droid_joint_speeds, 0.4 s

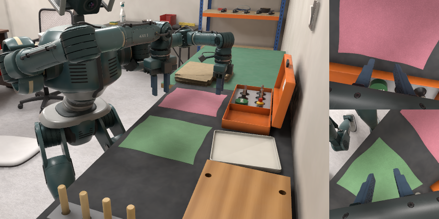R joints 111 -16 -87 88 110 -88 106, 266 176 131, 0 1 -100, 3 100 1, 40. L joints 94 105 -85 119 93 -98 44, 282 480 69, 0 0 -100, -49 87 0, 40. Torso joints 263. Base. Camera 1014 -406 494, -71 57 -42, 62 78 1

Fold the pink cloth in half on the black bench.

[0.00, -0.01, 0.00, 0.00, 0.00, 0.00, 0.00, 0.64, -0.05, -0.36, 0.02, -0.03, 0.01, 0.02, 0.15, 0.63, 0.000, -0.010, 0.027, 0.164]
